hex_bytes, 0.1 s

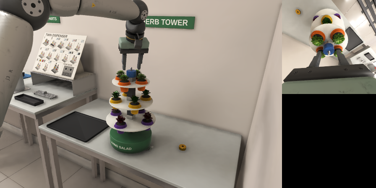R -35 184 814, -9 94 33, -96 0 -27, 53. Base. Camera 560, 1 35 94, 100 -2 0

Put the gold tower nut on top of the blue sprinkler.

8757BE7727ED82079385A800800800
